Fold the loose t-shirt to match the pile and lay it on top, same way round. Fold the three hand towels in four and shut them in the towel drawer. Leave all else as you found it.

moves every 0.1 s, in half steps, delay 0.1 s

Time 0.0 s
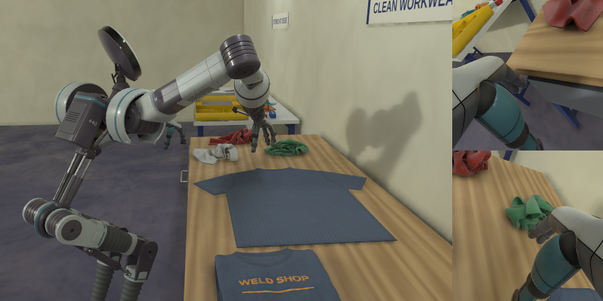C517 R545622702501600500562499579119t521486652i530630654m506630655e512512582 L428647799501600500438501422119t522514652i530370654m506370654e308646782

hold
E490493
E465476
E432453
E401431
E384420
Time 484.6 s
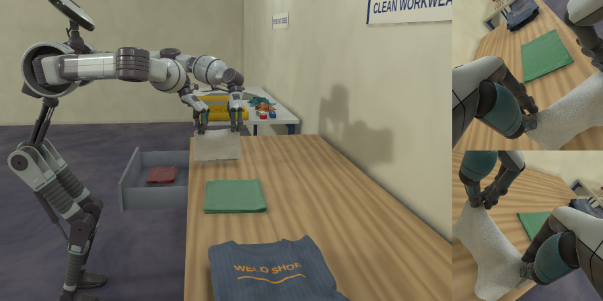C517 R472600691502600497570496428001t520545654i525567656m506566655e418520607 L511600700501600497477503597002t521460654i533439655m506437655e426528800

R475500492500476500500 L465500528500474500500
R475502492502476500500 L465500528500474500500
R477502490502474500500 L465500526500474500500
R479502490500474500500e472510461 L463500528500474500500
R479502490500474502500e472512463 L461500526500474500500e480424523
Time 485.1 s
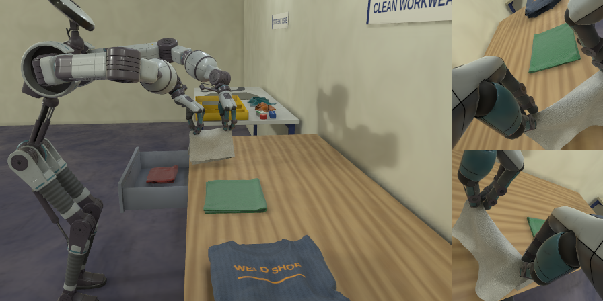C517 R466600689503600498584496446001t521545654i525567656m506565654e412520598 L502600707502600497455503589001t521459654i533439655m506437655e422516814

R479502492500476502500 L461502528500474500500
R481500493502476500500 L463498526500474500500e478422508
R481504493502474500500 L461502526500474500500e480440509
R483504493500474500500 L459502523500474500500e480450513
R483502493500474500500 L457502523500474500500e481462515
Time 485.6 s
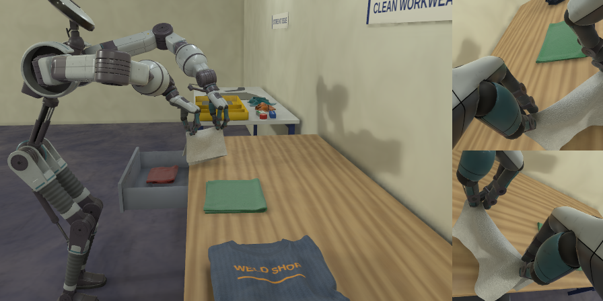C517 R461600688503600499594496466000t521545654i525567656m506565654e405521590 L491601713503600497436504576001t520459654i533439655m506437655e416497819

R485500495500476500500 L459500523502474500500e482488531
R485502495502476500500 L457502523502474502500e484512544
R487502496502474500500 L458500521500474500500e487520542
R487502496500474500500 L456504521500474500500e488516534
R487500496500474500500 L456502519502474500500e487506530
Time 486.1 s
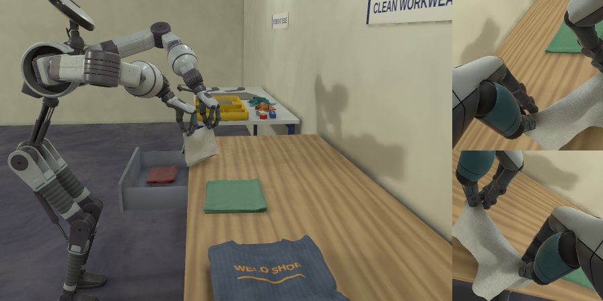C517 R457601687504600499599496488000t522545654i525567656m506565654e397521582 L480601719503600498420504559001t519459654i533439654m506436655e412496827

R486502498502476500500 L456500517502474500500e490508525
R488502498502476500500 L455502516502474500500t505470490e490506523
R490498500500474500500 L456498517500474500500e491502517
R488504500500474502500 L454504518500474500500
R492500501500474500500 L455500514500474500500t506470489
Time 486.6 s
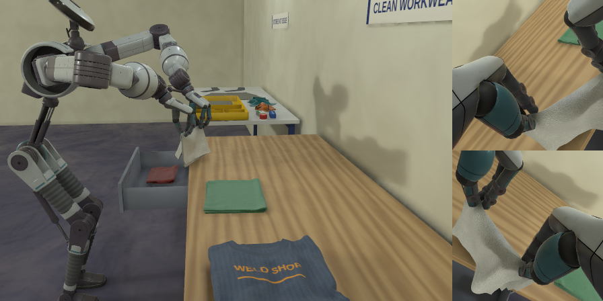C517 R454601687504600500599496511000t522545654i525567656m506564654e391522576 L469602724503600498408504539001t518459654i533439654m506436655e409498834

R490502500502476500500i504477491 L453502514502474500500
R490502500502476500500 L453502512502476500500e500502498
R491502503502476500500 L456502511502476500500e503498496
R493502503500478500500 L460504509502478502500e505498495
R493500505500480500500 L464502510502480500500e505498493
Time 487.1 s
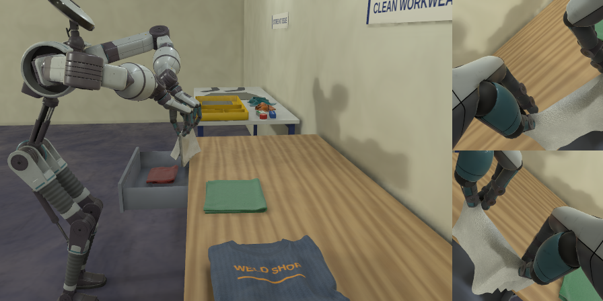C517 R451601688504600501595496532000t523546654i525567656m506564654e385522572 L457602727504600499402504517000t518459654i533439654m506436655e408500836

R493504505500482500500 L466504508502482500500e505500493
R495500503500484500500 L469500505500482500500e505498493
R498500502500486500500 L473500503500484502500
R498502502502488500500 L477500504502488500500
R498502502502490500500 L481500505502490500500
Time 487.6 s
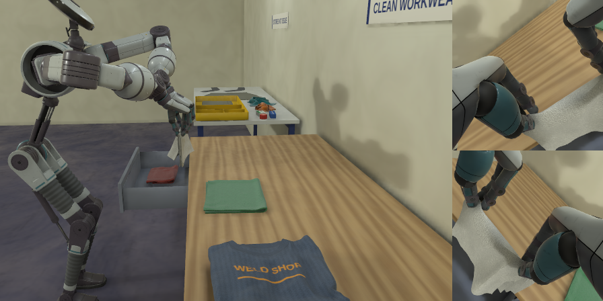C517 R449602689503600501589496545000t523546654i525567656m506563654e383521571 L449602729504600499400504501000t517459654i533440654m506436655e409500834

R498500502500492502500 L483500503502492500500
hold
R502500500500498500500
hold
R502500498
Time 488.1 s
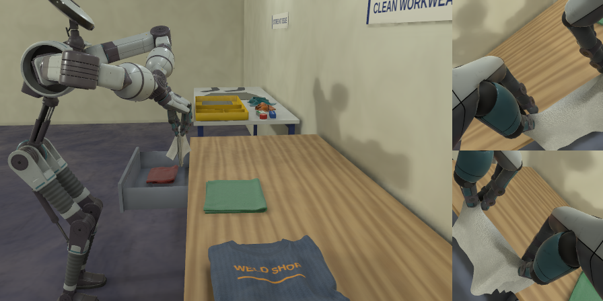C517 R449602690503600502587497550000t523546654i525567656m506563654e383521571 L446602729504600500400504497000t517459654i533440654m506436655e410500833

hold
hold
hold
hold
hold
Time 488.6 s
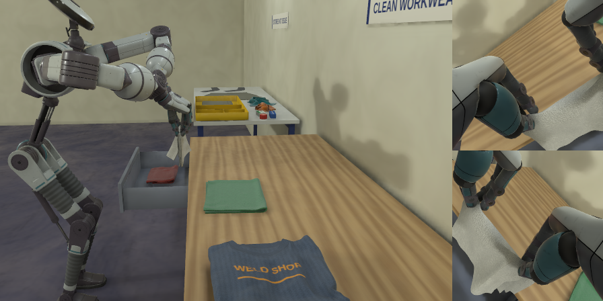C517 R449602689503600502587496550000t523546654i525567656m506563654e383522571 L446602729504600500400504497000t517459654i533440654m506436655e410500833

hold
hold
hold
hold
hold
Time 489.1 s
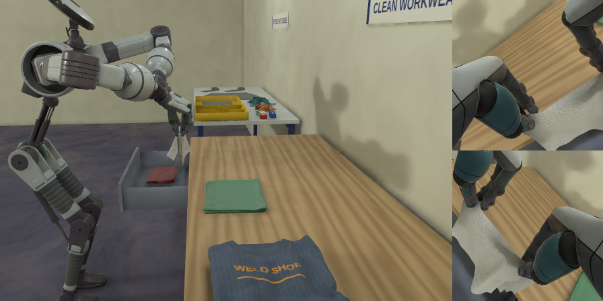C517 R449602689503600502587496550000t523546654i525567656m506563654e383522571 L446602729504600500400504497000t517459654i533440654m506436655e410500833

hold
hold
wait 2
B496500500
B485500500
B470501501
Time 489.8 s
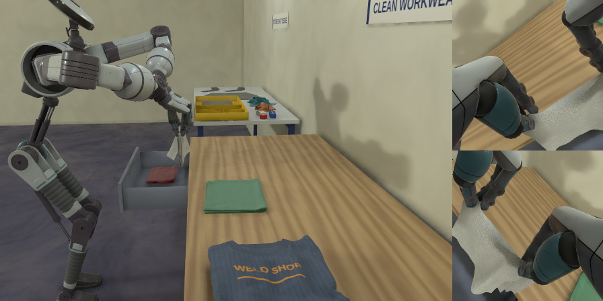C517 R449602689503600502587497550000t523546654i525567656m506563654e382521571 L446602729504600500400504497000t517459654i533440654m506436655e410500833

B455501501
B445501501
B440501501
B440502501
B446501501
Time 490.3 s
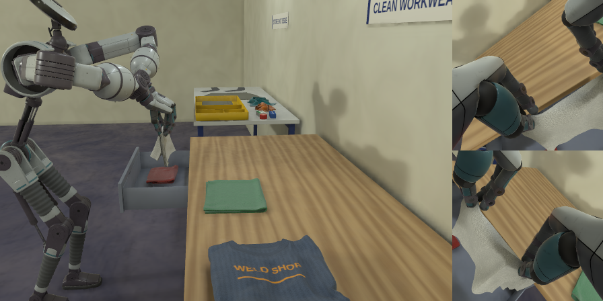C517 R426602689503600502586496550000t523546654i525567656m506563654e360521570 L423602729504600500400504497000t517459654i533440654m506436655e387500832

B458501501
B473501501
B488501500
hold
hold
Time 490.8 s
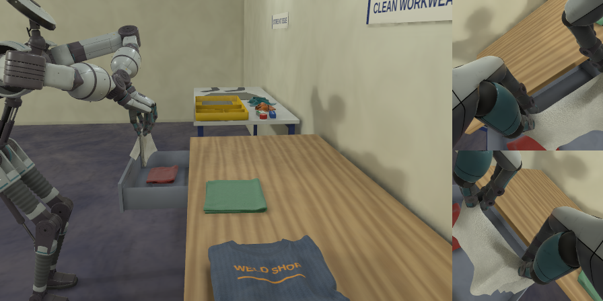C517 R406601688504600502586496550000t523546654i525567656m506563654e341522569 L403601728504600500400504496000t517459654i533440654m506436655e367500832

hold
hold
hold
hold
hold
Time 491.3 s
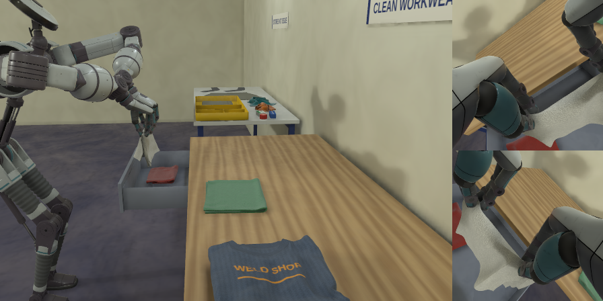C517 R407602688503600502586496550000t523546654i525567656m506563654e342521569 L404602728504600500400504496000t517459654i533440654m506436655e368500832

hold
hold
hold
hold
hold
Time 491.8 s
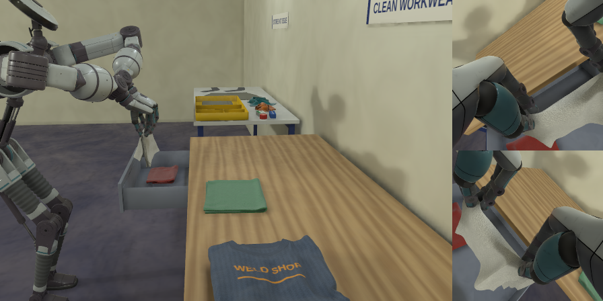C517 R407602688503600502586497550000t523546654i525567656m506563654e341522569 L404602728504600500400504496000t517459654i533440654m506436655e367500832

hold
hold
hold
hold
hold
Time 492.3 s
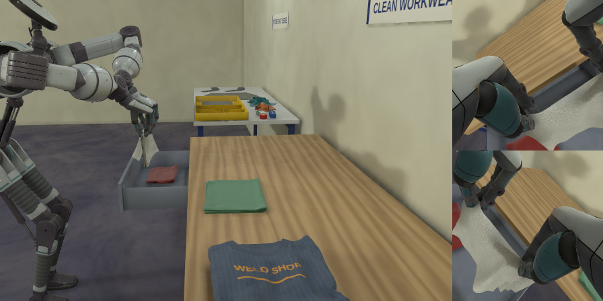C517 R407602688503600502586496550000t523546654i525567656m506563654e341522569 L404602728504600500400504496000t517459654i533440654m506436655e367500832

hold
R500500500 L500500500
hold
hold
hold
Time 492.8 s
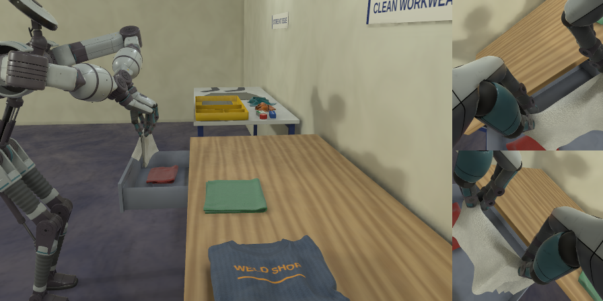C517 R407602688503600502586496550000t523546654i525567656m506563654e341522569 L404602728504600500400504496000t517459654i533440654m506436655e367500832

hold
hold
hold
hold
hold
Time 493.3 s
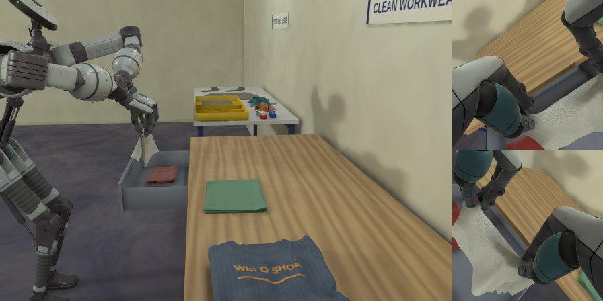C517 R407602688503600502586496550000t523546654i525567656m506563654e341522569 L404602728504600500400504496000t517459654i533440654m506436655e367500832

hold
hold
hold
hold
hold
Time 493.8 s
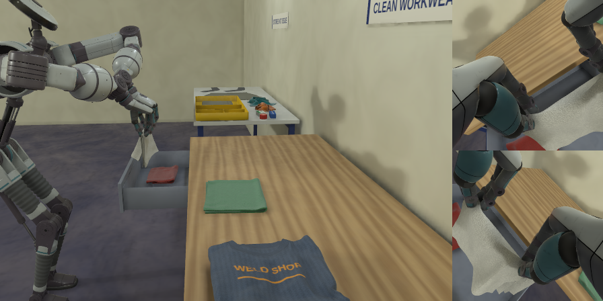C517 R407602688503600502586496550000t523546654i525567656m506563654e341522569 L404602728504600500400504496000t517459654i533440654m506436655e367500832

hold
hold
hold
hold
hold
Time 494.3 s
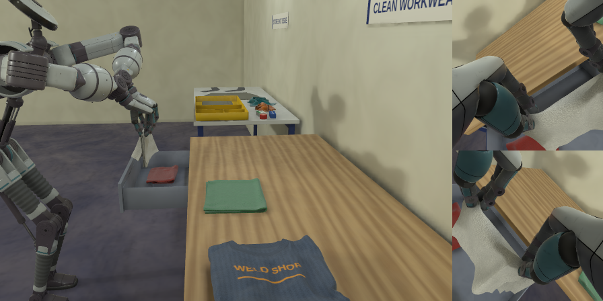C517 R407602688503600502586496550000t523546654i525567656m506563654e341522569 L404602728504600500400504496000t517459654i533440654m506436655e367500832

hold
hold
hold
hold
hold
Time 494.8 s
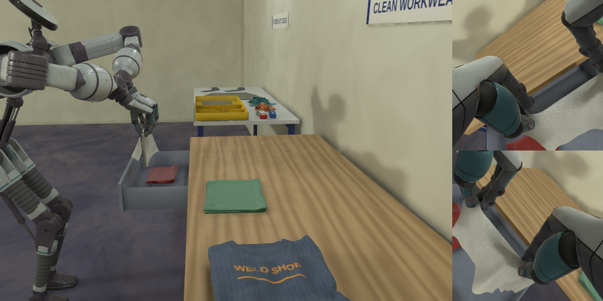C517 R407602688503600502586496550000t523546654i525567656m506563654e341522569 L404602728504600500400504496000t517459654i533440654m506436655e367500832

hold
hold
hold
hold
hold
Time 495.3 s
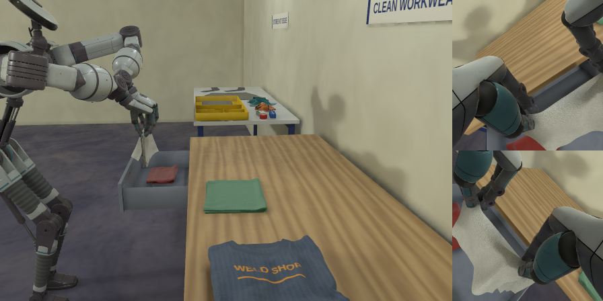C517 R407602688503600502586496550000t523546654i525567656m506563654e341522569 L404602728504600500400504496000t517459654i533440654m506436655e367500832

R498506500 L498506500
R496514499 L496514499
R496522499 L496522501
R494524497 L496524501
R494528499 L494528499
R492532499 L492532499e510518492
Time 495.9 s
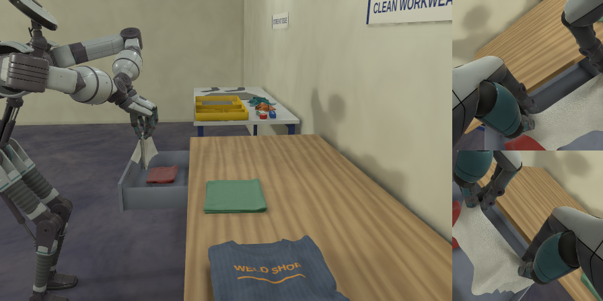C517 R406606688503600502586497550000t523546654i525567656m506563654e342524569 L404606728504600500400504496000t517459654i533440654m506436655e368503832

R490538498e502516500 L490538498e510520492
R491540496e502514500 L490540500e507526493
R492538499e502512502 L492540499e510528492
R486552498e504524503 L486554499e512538492
R488550498e502524500 L488550498e512538492
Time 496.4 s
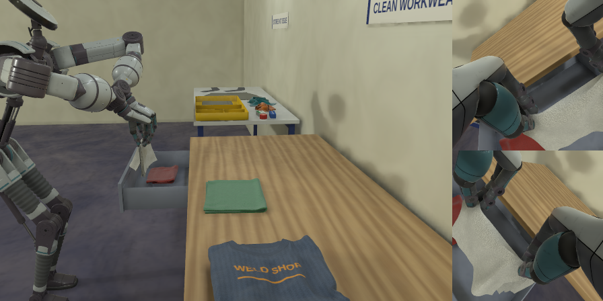C517 R404615688503600502586497550000t523546654i525567656m506563654e342528569 L401615728504600501400504496000t517459654i533440654m506436655e371509829

R488550498e502524502 L486550499e512536492
R484550497e502524502 L484548499e510536492
R480546496500500502500 L482546497500500502500e508536491
R476546496499500504500 L478546498499500504500e508532491
R476542496 L478544498e508530491
